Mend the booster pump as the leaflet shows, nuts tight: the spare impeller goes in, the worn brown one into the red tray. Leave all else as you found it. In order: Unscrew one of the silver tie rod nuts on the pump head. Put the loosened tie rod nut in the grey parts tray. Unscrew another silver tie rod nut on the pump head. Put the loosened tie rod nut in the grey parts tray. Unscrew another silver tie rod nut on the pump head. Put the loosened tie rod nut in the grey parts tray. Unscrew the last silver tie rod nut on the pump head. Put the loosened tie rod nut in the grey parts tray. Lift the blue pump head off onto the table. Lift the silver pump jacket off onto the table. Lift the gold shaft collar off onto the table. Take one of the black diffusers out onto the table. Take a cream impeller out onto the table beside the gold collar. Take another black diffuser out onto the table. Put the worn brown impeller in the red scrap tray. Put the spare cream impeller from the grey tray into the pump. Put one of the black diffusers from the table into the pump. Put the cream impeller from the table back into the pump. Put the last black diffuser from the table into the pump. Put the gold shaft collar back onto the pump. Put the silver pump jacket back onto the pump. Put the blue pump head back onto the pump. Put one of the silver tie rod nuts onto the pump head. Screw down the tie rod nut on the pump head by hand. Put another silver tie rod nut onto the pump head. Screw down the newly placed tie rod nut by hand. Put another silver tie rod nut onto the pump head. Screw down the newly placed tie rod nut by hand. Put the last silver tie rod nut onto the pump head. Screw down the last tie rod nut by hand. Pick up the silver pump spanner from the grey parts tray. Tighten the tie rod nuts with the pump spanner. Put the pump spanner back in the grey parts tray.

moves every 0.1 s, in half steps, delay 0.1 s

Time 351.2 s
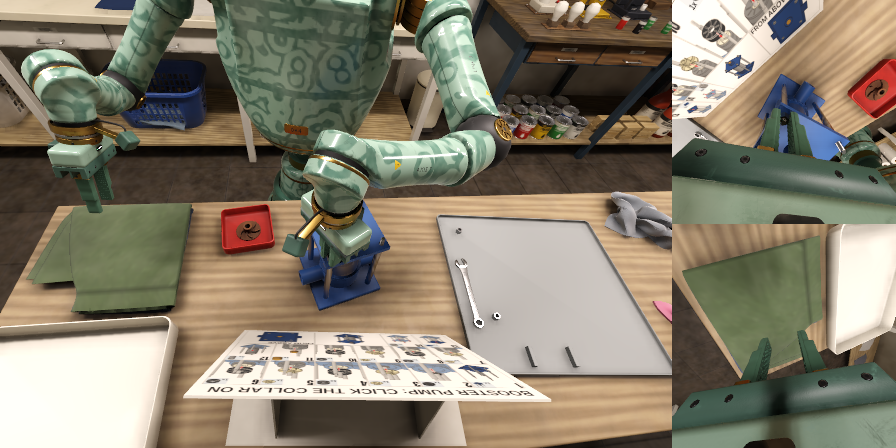C553 R399620342494593465513466407038e384608420 L511615319500600500452501588012e570578357

L498502502500566502500
hold
hold
hold
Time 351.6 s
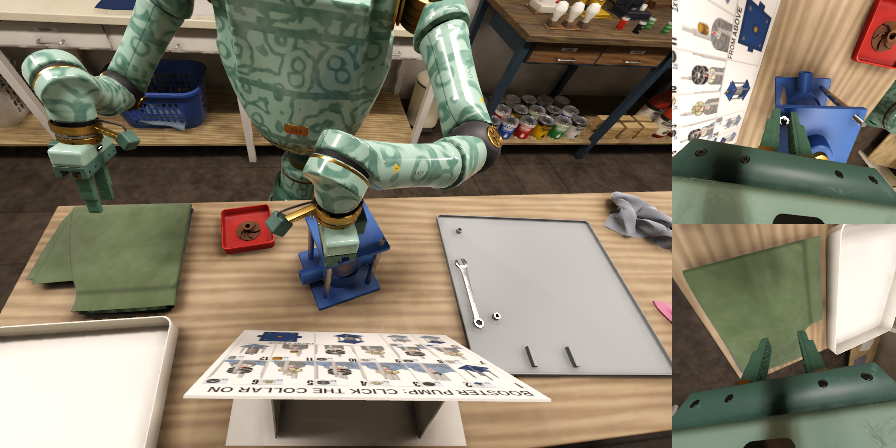C553 R400620342494593465513466407038e383608420 L511615319500600499480501598012e569581358

L498502502502500500515
L498502502502500500509
hold
hold
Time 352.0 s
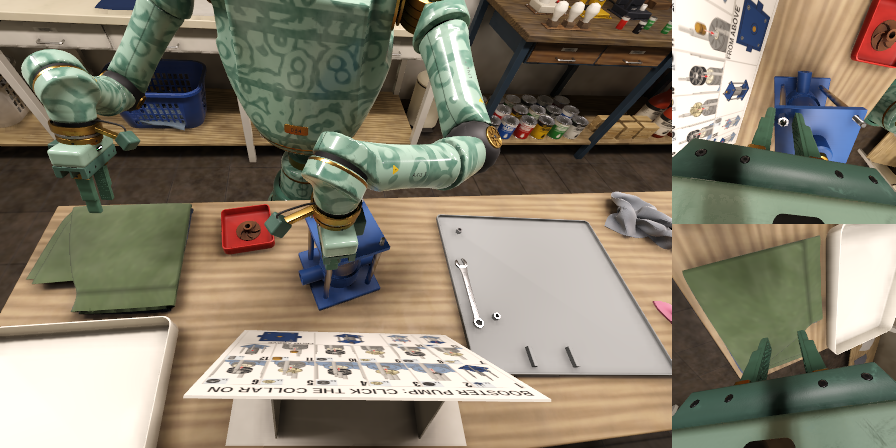C553 R399620342494593465513466407038e383608420 L511616319500600500480500598021e568581357

L500498500498474500500
L500498500498432500500
L502498500500402500500
L502500502500390500500
